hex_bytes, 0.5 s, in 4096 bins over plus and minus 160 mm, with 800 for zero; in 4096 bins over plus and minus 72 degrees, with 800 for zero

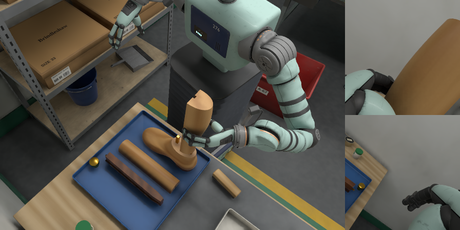R -101 562 636, 0 100 1, -75 1 -66, 81, tips 13 -10 103, 18 89 104, 3 90 105. L 91 633 382, -79 10 61, 61 1 79, 49, tips 13 -9 105, 19 -70 105, 4 -70 105. Camera 934, 5 84 55, 100 -6 0

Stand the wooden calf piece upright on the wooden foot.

80080680280080080000080080080080080080080080080083B8C57BB80387B7F7940800800800800800800800800800
